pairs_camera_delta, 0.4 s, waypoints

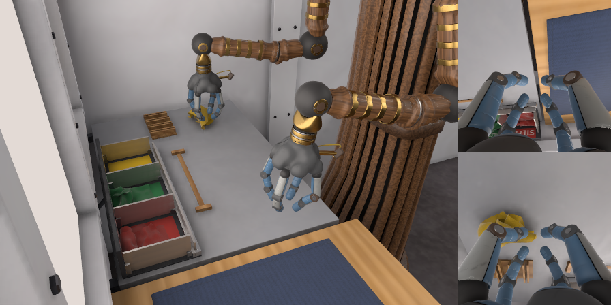R -93 -157 1578, 1 84 54, -40 50 -77, 44, tips 0 -32 179, 31 0 179, 0 32 179, -32 0 179. L 145 122 1012, -15 85 50, 84 38 -40, 44, tips 0 32 178, 31 0 179, 0 -32 179, -32 0 179. Base. Camera 794, -2 -84 -54

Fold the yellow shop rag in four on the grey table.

R: position x=-1 y=+28 z=+21 grip=-1 thumb thumb_x=+0 thumb_y=+0 thumb_z=+0 index index_x=+0 index_y=+0 index_z=+0 middle middle_x=+0 middle_y=+0 middle_z=+0 ring ring_x=+0 ring_y=+0 ring_z=+0 | L: position x=+0 y=+0 z=+0 grip=-1 thumb thumb_x=+0 thumb_y=+0 thumb_z=+0 index index_x=+0 index_y=+0 index_z=+0 middle middle_x=+0 middle_y=+0 middle_z=+0 ring ring_x=+0 ring_y=+0 ring_z=+0 | base forward=+0 left=+0 turn_left=+0.0
